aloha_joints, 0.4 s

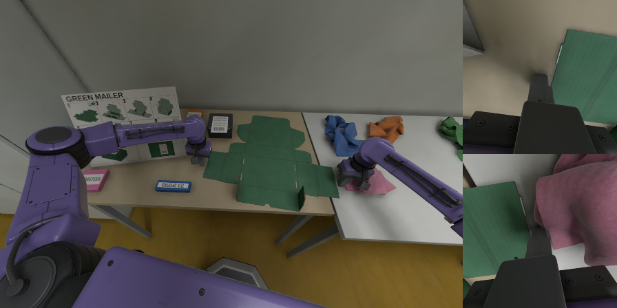R joints 76 57 93 86 -68 -96 54, 548 -342 12, 0 0 -100, 7 -100 0, 0. L joints 92 51 71 98 -66 -86 75, 513 243 12, 0 0 -100, 6 -100 0, 0. Torso joints 708. Base. Head 13 52. Camera 123 18 618, 60 14 -78, 23 -97 0
[1.606, 0.893, 1.239, 1.705, -1.145, -1.506, 1.310, 0.00, 1.321, 1.000, 1.621, 1.492, -1.183, -1.681, 0.942, 0.00, 0.708, 0.000, 0.000, 0.000, 0.233, 0.901]

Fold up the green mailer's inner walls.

[1.604, 0.869, 1.238, 1.691, -1.148, -1.500, 1.319, 0.00, 1.322, 0.975, 1.616, 1.474, -1.184, -1.679, 0.948, 0.00, 0.708, 0.000, 0.000, 0.000, 0.232, 0.900]
